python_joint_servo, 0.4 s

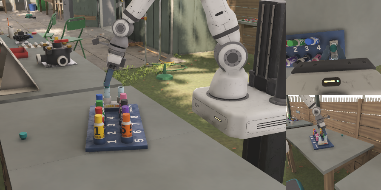R joints 25 17 125 10 20 -19, 497 -191 972, 30 -8 -95, -26 -96 -1, 24. Torso joints 515. Base. Camera 857 1158 1383, -34 -89 -32, -93 36 -1
arm.servo_j([0.441, 0.302, 2.190, 0.176, 0.346, -0.330])
arm.gripper.move(0.024)
torso.move(0.515)
base.move(0.000, 0.000, 0.000)

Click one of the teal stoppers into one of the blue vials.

arm.servo_j([0.443, 0.344, 2.196, 0.211, 0.302, -0.363])
arm.gripper.move(0.012)
